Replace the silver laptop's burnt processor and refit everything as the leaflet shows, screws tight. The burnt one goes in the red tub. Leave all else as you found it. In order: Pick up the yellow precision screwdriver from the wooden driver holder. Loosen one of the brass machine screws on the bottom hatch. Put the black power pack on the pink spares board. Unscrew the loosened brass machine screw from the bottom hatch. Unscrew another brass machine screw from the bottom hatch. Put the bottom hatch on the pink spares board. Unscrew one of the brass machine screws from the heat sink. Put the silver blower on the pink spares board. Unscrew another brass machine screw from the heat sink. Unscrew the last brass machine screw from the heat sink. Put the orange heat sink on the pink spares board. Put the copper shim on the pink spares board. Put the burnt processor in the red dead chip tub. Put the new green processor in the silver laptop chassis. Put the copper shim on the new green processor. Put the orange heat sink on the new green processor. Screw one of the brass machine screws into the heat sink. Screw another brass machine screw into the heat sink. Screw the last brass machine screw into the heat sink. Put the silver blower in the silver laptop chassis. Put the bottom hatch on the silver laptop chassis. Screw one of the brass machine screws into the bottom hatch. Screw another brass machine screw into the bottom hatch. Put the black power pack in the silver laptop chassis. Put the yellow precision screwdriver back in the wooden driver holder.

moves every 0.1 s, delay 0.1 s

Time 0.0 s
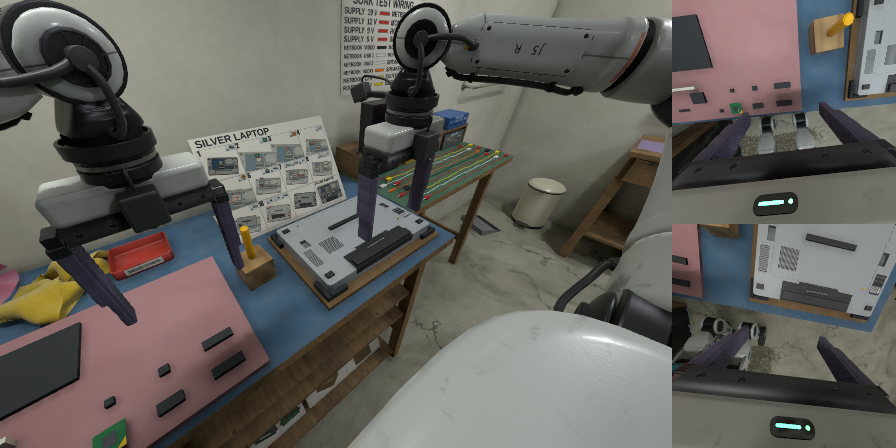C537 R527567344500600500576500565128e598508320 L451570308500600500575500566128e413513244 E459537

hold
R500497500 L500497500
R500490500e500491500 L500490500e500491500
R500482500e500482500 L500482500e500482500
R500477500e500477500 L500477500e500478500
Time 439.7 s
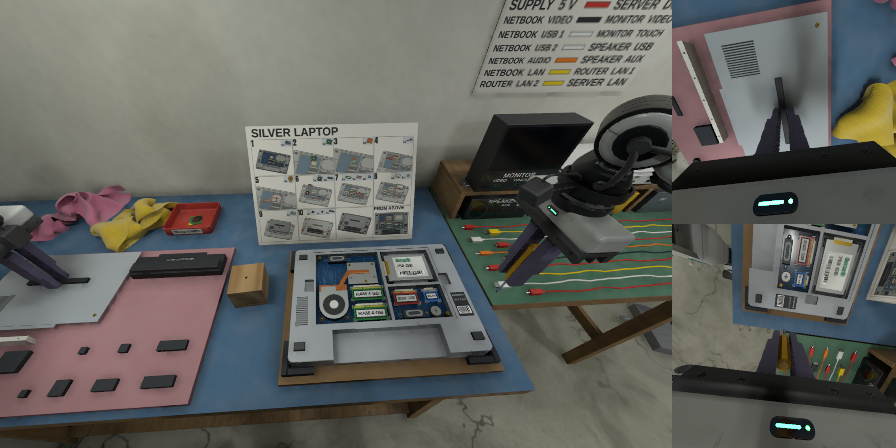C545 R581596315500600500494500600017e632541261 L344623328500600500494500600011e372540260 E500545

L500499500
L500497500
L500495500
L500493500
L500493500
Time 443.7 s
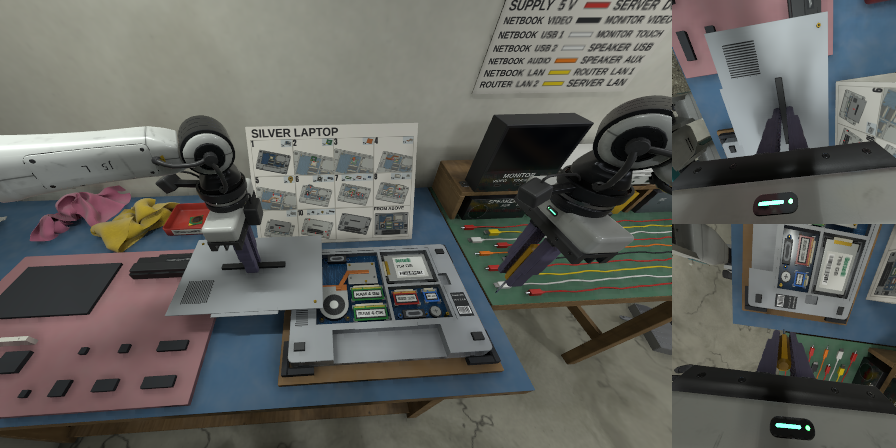C545 R581596315500600500494500600017e632542261 L463607328499600500494500600011e398531291 E500545

L561500499
L561500499
L561499500
L560499500
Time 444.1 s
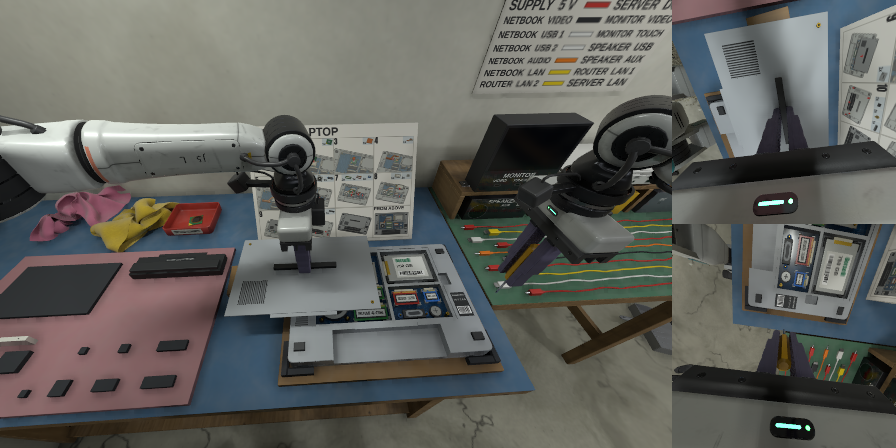C545 R581596315500600500494500600017e632542261 L489607328499600499494501600011e420531302 E500545

L558500500
L555500500
L545500501
L534502501
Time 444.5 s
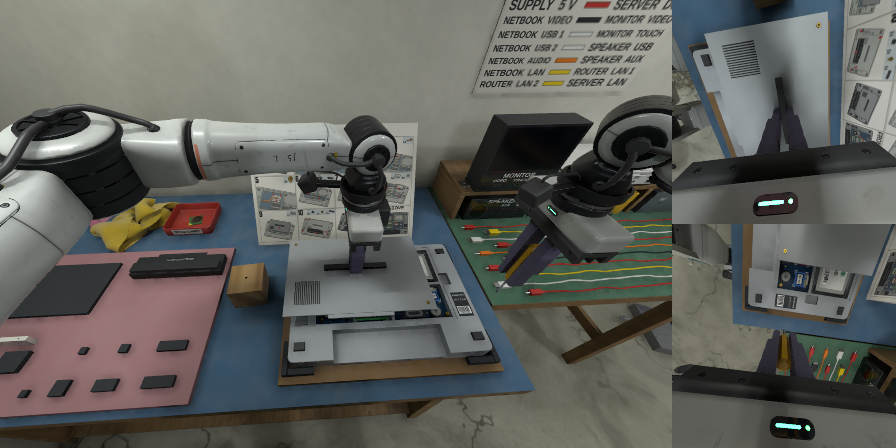C545 R581596315500600500494500600017e632541261 L515607327499600499494501600011e444533305 E500545

L519508501
L507513501
L501509501
hold
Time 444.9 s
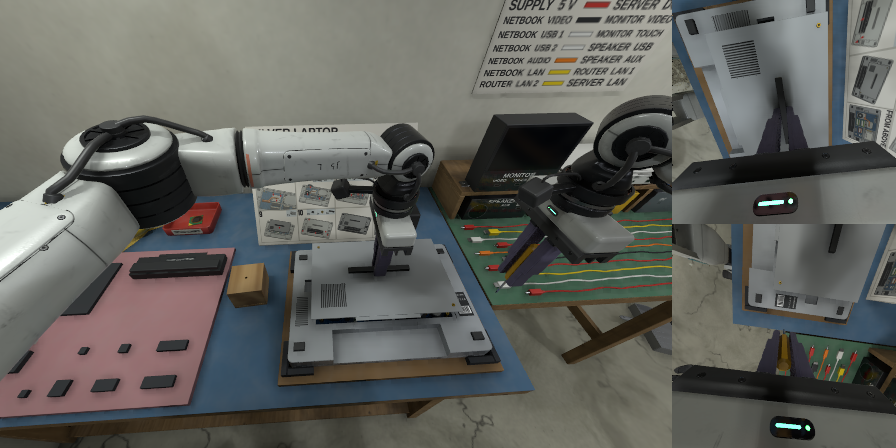C545 R581596315500600500494500600017e632541261 L525610328500600500494500600011e454535304 E500545

hold
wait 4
L500503500
L500507500
L500508499
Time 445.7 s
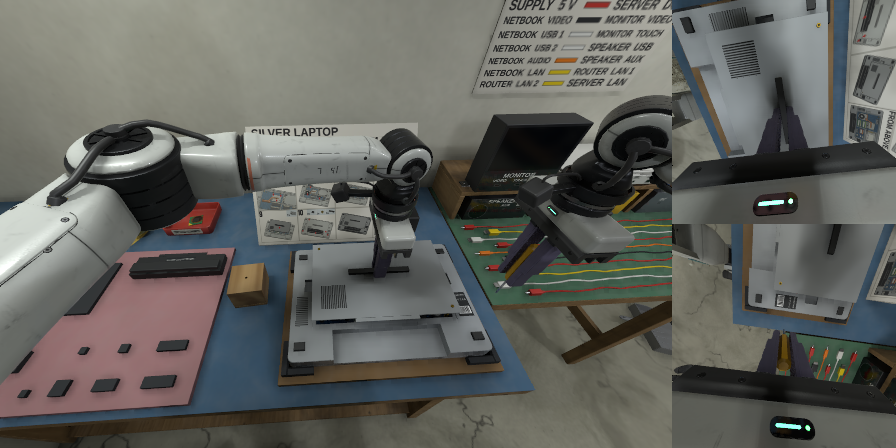C545 R581596315500600500494500600017e632542261 L525611328500600500494500600011e454536304 E500545

L500507499
L500506500
L500505500
L500504500
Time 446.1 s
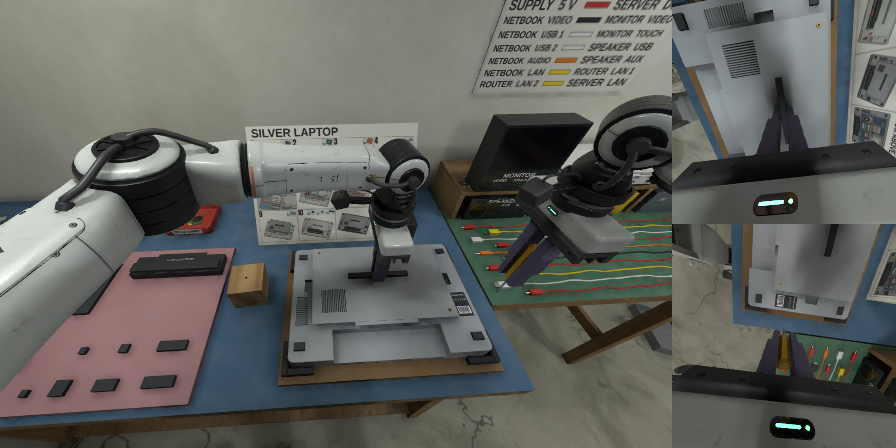C545 R581596315500600500494500600017e632542261 L525615328500600500494500600011e454537304 E500545

L500503500
L500502500
L500502501
hold
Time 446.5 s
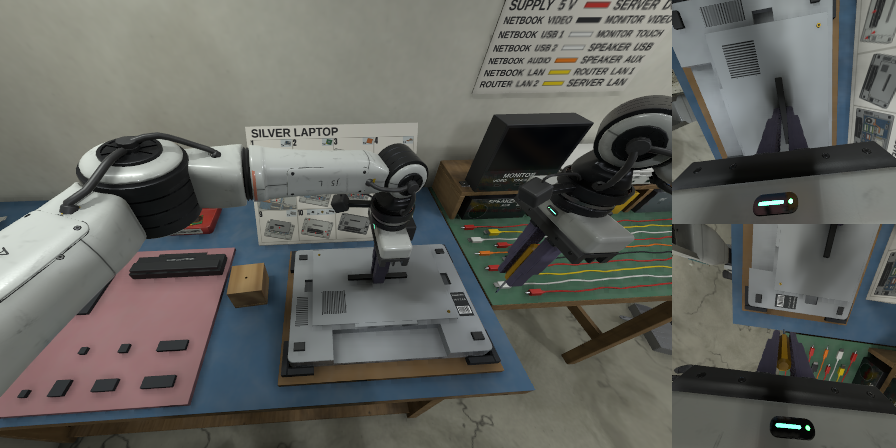C545 R581596315500600500494500600017e632542261 L525616327500600500494500600011e454538304 E500545

L499500500
L499499499
L500499499
hold
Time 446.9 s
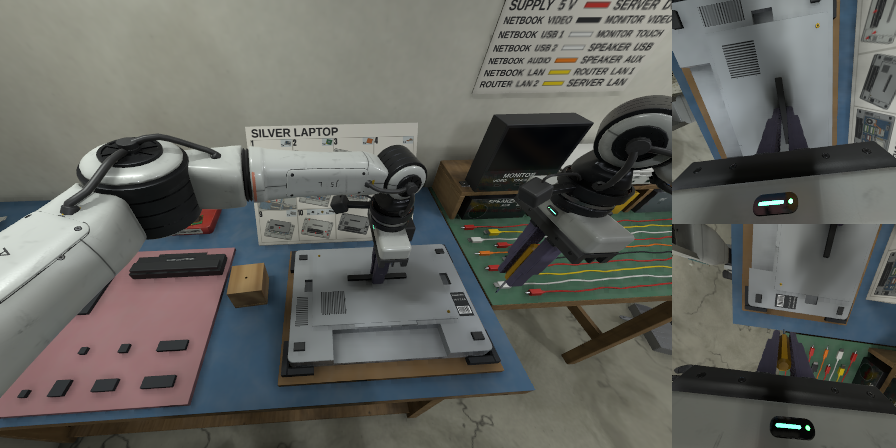C545 R581596315500600500494500600017e632542261 L524617328500600500494500600011e454539304 E500545

L501500499
hold
L501500500
L501500501
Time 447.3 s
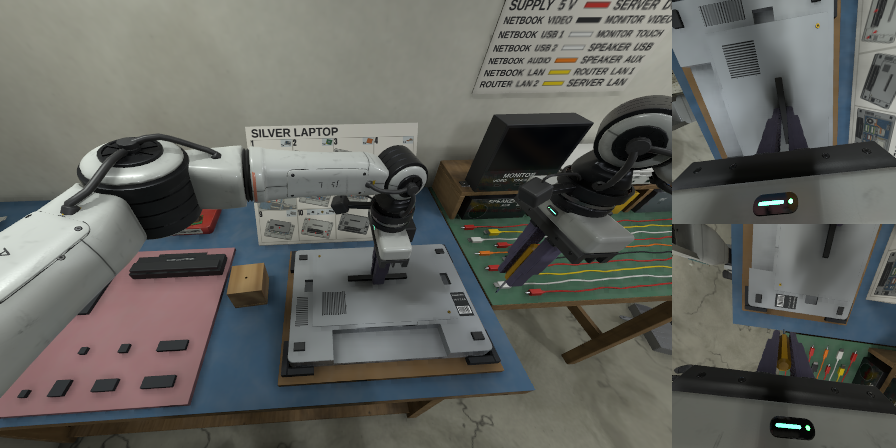C545 R581596315500600500494500600017e632542261 L525617327500600500494500600011e454539304 E500545

hold
hold
L499500501
hold
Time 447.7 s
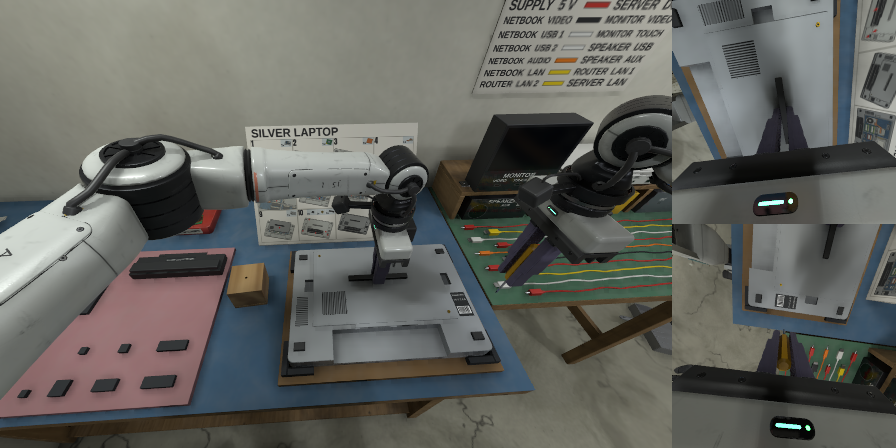C545 R581596315500600500494500600017e632542261 L525617327500600500494500600011e454539304 E500545

L499500500
hold
L499499499
hold
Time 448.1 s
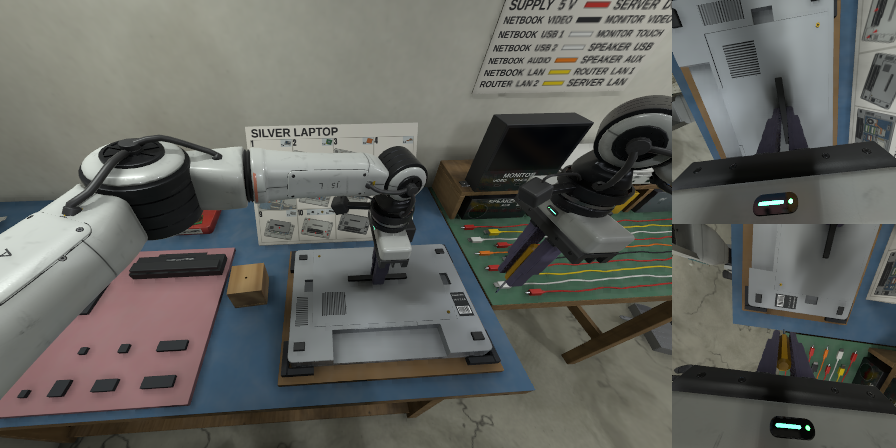C545 R581596315500600500494500600017e632541261 L525617327500600500494500600012e454539304 E500545

L500499499
hold
L501500500
hold
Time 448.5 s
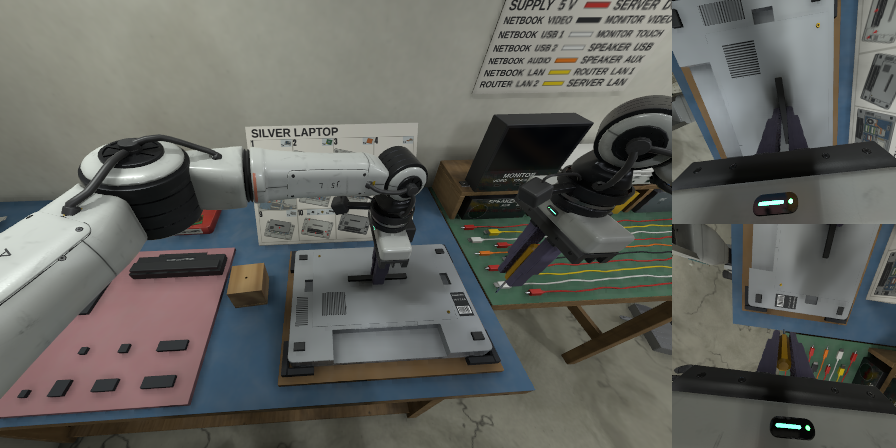C545 R581596315500600500494500600017e632541261 L525617327500600500494500600011e454539304 E500545

hold
L500500501
hold
L499500500
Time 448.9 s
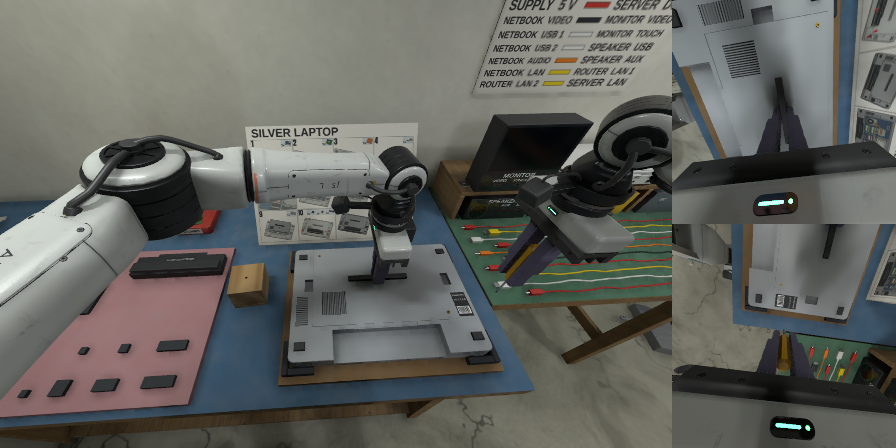C545 R581596315500600500494500600017e632541261 L525617328500600500494500600011e454539304 E500545

hold
L499500500
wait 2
L500501500
L500503500
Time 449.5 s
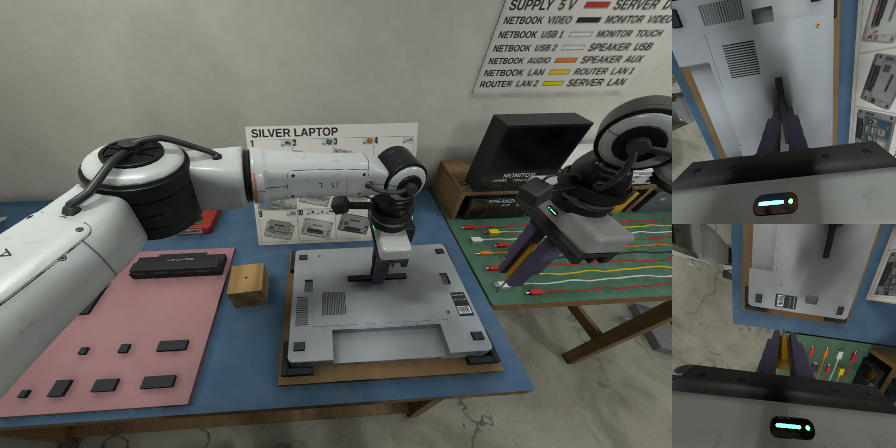C545 R581596315500600500494500600017e632542261 L525617328500600500494500600011e454539304 E500545

L500505500
L500506500
L500508500
L500511500
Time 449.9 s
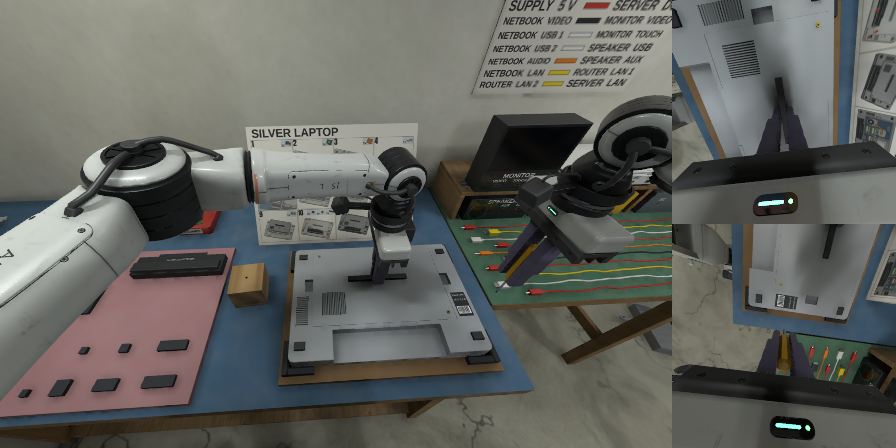C545 R581596315500600500494500600017e632542262 L525618328500600500494500600011e454539304 E500545

L500513500
L500515500
L500516500
hold
hold
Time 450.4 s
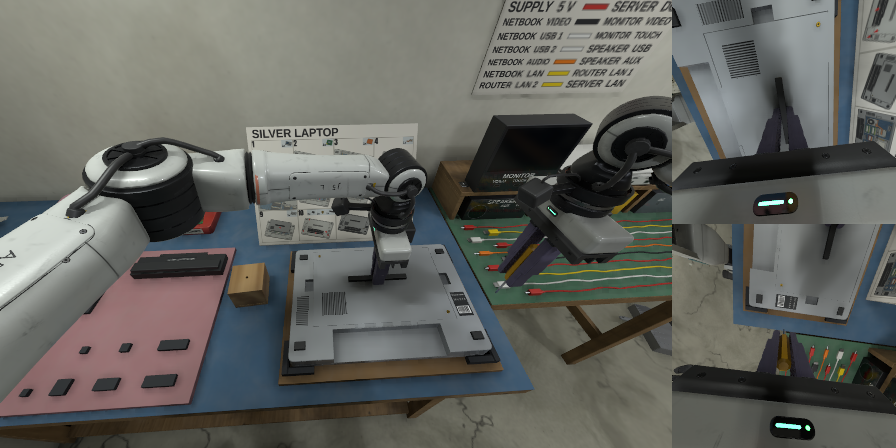C545 R581596315500600500494500600017e633542262 L525618328500600500494500600011e455540305 E500545

L500513500
L500510500
L500506500
L500503500
L500499500
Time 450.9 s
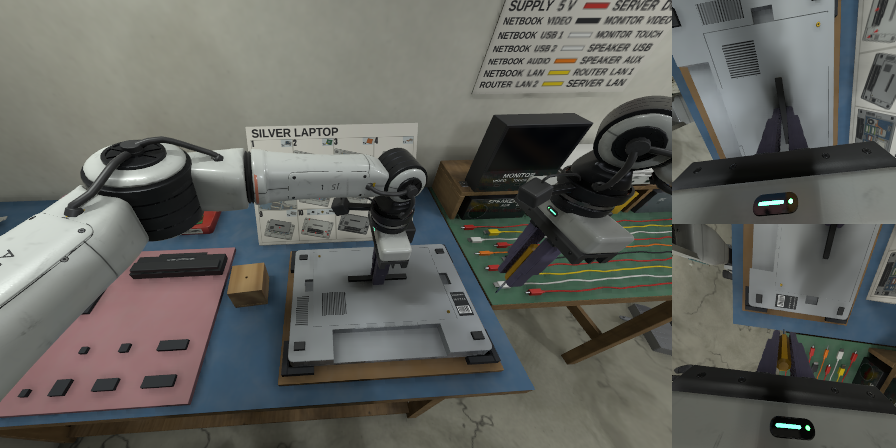C545 R581596315500600500494500600017e632542262 L525618328500600500494500600011e454539304 E500545

L500496500
hold
hold
L500497500
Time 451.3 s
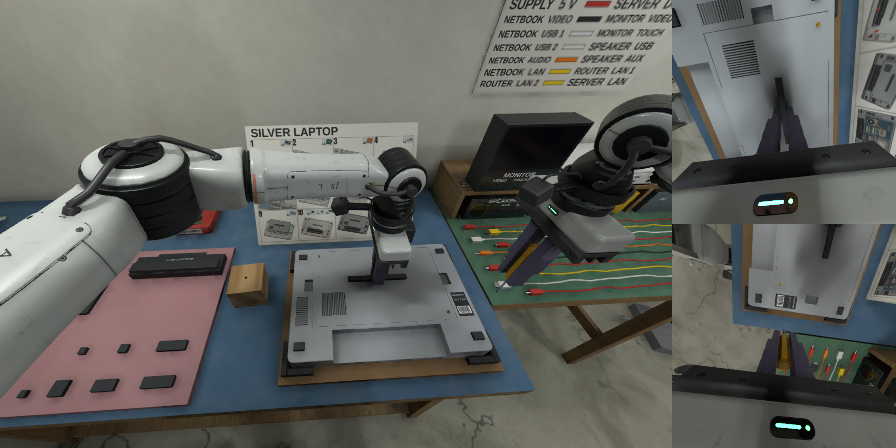C545 R581596315500600500494500600017e632541261 L525618327500600500494500600011e454539304 E500545

L500499500500500500517
hold
hold
hold
hold
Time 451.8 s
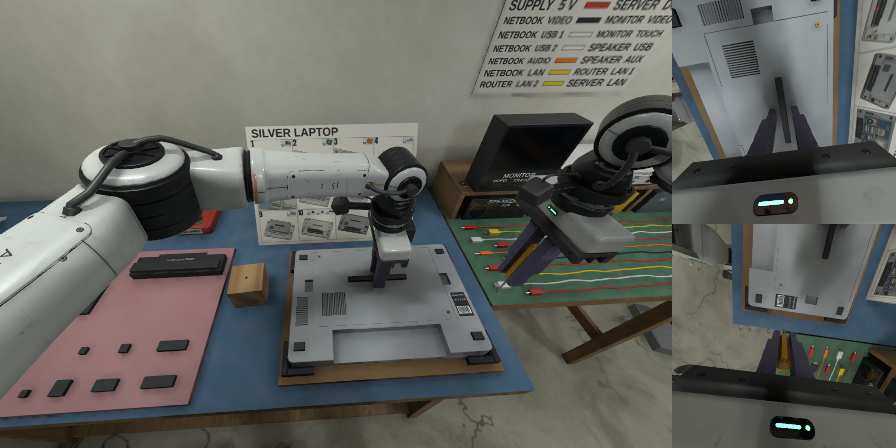C545 R581596315500600500494500600017e632541261 L525617328500600500494500600028e454539304 E500545

L500498500
L500494500
L500491500
L499490500500500500518
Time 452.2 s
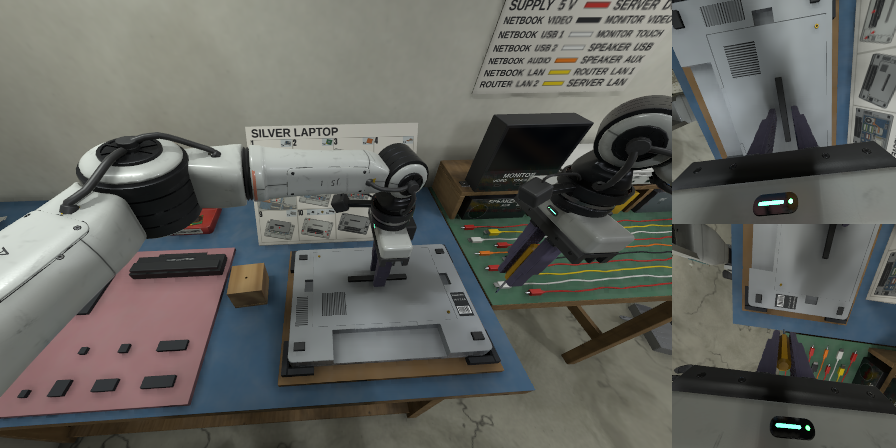C545 R581596315500600500494500600017e632541261 L525616328500600500494500600028e454538304 E500545

L496485500
R499500501500496500500 L489481501
R490500503500476500500 L471487503
R480500506500455500500 L453496504e455493502
